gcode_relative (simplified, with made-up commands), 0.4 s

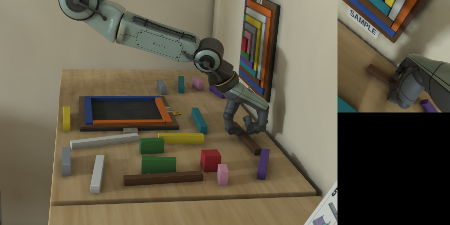R 631 411 3, 0 0 -100, 64 77 1, 6, tips 22 37 129, 24 70 131, 8 53 89, -14 48 79. Base. Camera 1295 -821 542, -57 75 -33, 79 61 5

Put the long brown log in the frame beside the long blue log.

G91 G1 X0.0 Y0.0 Z0.0 A0.0 B0.0 C0.0 S0.0
M100 (thumb) -0.7 6.4 -2.3
M100 (index) 0.3 -4.7 -1.7
M100 (middle) 0.1 -0.2 -7.0
M100 (ring) 0.0 -0.1 -4.8
